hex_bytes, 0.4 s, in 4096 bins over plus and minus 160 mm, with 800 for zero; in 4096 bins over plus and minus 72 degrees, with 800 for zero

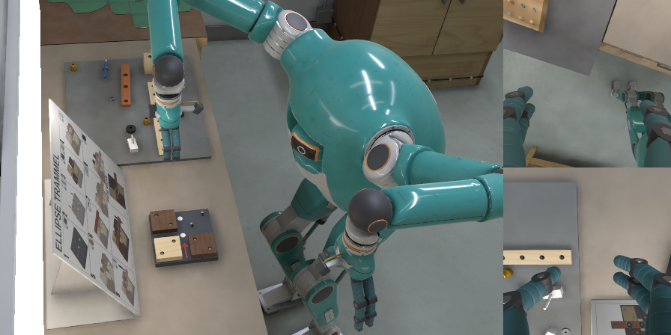R -92 1257 1232, 0 100 0, 25 0 -97, 65, tips 0 -42 146, 12 41 147, -12 41 147. L 274 1101 729, 0 100 0, -46 0 89, 126, tips 0 75 145, 12 -74 147, -12 -74 147. Base. Camera 1339, 7 73 68, 100 -9 0

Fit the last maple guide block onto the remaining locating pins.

8CF3588037F87FE7DC7A3800800800800800800800800800800800800800800800000800800800800800800800800800800800800
